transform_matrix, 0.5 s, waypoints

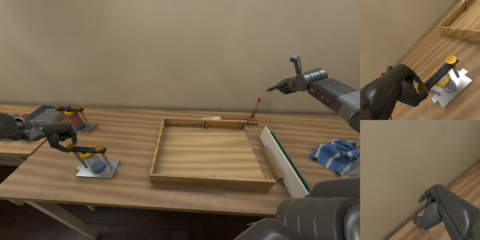R 447 -788 237, 71 7 -70, 10 -100 0, 22, tips 15 21 124, 15 72 125, 6 43 74, -10 40 66, -21 39 59. L 577 179 157, 0 0 -100, -75 66 0, 10, tips 20 -29 124, 15 -65 125, 6 -44 63, -10 -41 57, -22 -41 51. Base. Head -27 39. Camera 69 -41 578, 69 -35 -64, -46 -89 0
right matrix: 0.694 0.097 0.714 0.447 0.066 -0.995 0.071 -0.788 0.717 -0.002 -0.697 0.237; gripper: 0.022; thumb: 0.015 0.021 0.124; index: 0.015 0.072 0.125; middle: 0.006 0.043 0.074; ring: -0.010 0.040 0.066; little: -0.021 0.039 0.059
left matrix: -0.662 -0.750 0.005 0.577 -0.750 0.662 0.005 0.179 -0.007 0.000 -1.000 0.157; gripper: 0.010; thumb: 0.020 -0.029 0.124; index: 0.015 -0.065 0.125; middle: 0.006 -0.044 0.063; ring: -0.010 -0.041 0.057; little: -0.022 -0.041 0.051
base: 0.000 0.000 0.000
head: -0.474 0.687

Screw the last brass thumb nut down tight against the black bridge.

right matrix: 0.694 0.097 0.714 0.447 0.066 -0.995 0.071 -0.789 0.717 -0.002 -0.697 0.237; thumb: 0.014 0.020 0.124; middle: 0.006 0.044 0.074; ring: -0.010 0.041 0.066
left matrix: -0.743 -0.670 0.005 0.576 -0.670 0.743 0.005 0.179 -0.007 0.000 -1.000 0.157; gripper: 0.000; thumb: 0.016 -0.060 0.111; index: 0.021 -0.032 0.111; middle: 0.006 -0.045 0.063; ring: -0.011 -0.042 0.056; little: -0.021 -0.041 0.051
head: -0.471 0.687
